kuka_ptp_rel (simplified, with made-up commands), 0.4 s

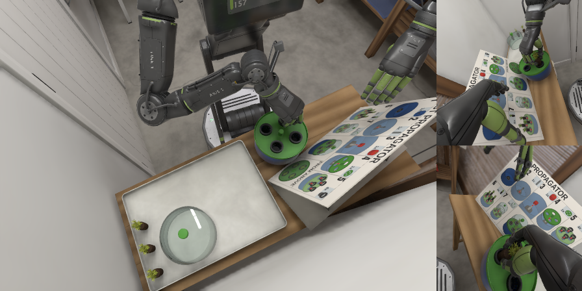R joints 42 26 -66 128 32 -83 39, 341 22 118, -4 3 -100, 72 69 -1, 18, tips 15 29 125, 24 61 126, 6 62 125, -10 41 61, -21 40 55. L joints 28 78 -24 130 90 -63 -9, 363 249 218, 1 1 -100, -60 80 0, 96, tips 15 12 123, 21 -106 124, 4 -106 125, -13 -107 122, -28 -104 102. Torso joints 464. Base. Camera 654 -213 811, -38 2 -93, 27 96 -9

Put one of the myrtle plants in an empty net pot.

R: PTP_REL {A1 -1.45, A2 0.51, A3 -0.91, A4 -1.01, A5 -1.64, A6 2.03, A7 -0.48}
R: GRIP(15.8)
R: SET_thumb({thumb_x 0.0, thumb_y -6.4, thumb_z 1.9})
R: SET_index({index_x 1.1, index_y 3.0, index_z 0.8})
R: SET_middle({middle_x -0.4, middle_y 3.5, middle_z 0.4})
L: PTP_REL {A1 0.05, A2 -0.08, A3 -0.03, A4 -0.04, A5 -0.03, A6 -0.08, A7 0.00}
